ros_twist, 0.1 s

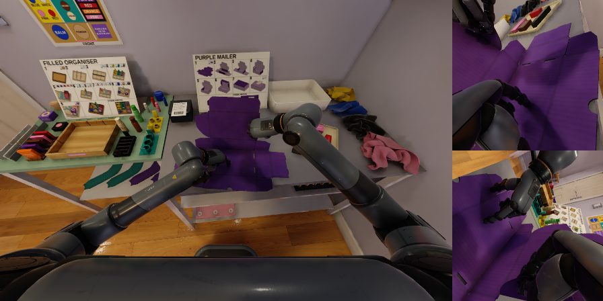R 546 -122 138, 55 -2 -83, 4 100 0, 0, tips 16 36 122, 23 45 123, 6 46 122, -13 47 120. L 457 34 18, 1 -1 -100, -67 74 -2, 57, tips 16 4 123, 28 -96 125, 6 -44 75, -13 -41 67. Base. Head 0 53. Camera 122 0 591, 61 0 -79, 0 -100 0

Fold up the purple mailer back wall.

right_twist: {linear: {x: -0.113, y: 0.003, z: -0.025}, angular: {x: 0.01, y: -0.13, z: -0.03}}
right_gripper: {position: 0.000}
right_thumb: {thumb_x: 0.000, thumb_y: 0.000, thumb_z: 0.000}
right_index: {index_x: 0.000, index_y: 0.000, index_z: 0.000}
right_middle: {middle_x: 0.000, middle_y: 0.000, middle_z: 0.000}
right_ring: {ring_x: 0.000, ring_y: 0.000, ring_z: 0.000}
left_twist: {linear: {x: 0.000, y: 0.000, z: 0.000}, angular: {x: 0.00, y: 0.00, z: 0.00}}
left_gripper: {position: 0.042}
left_thumb: {thumb_x: 0.000, thumb_y: 0.000, thumb_z: 0.000}
left_index: {index_x: 0.000, index_y: 0.000, index_z: 0.000}
left_middle: {middle_x: 0.000, middle_y: 0.000, middle_z: 0.000}
left_ring: {ring_x: 0.000, ring_y: 0.000, ring_z: 0.000}
cmd_vel: {linear: {x: 0.000, y: 0.000}, angular: {z: 0.00}}
head: {pan: 0.00, tilt: 0.00}
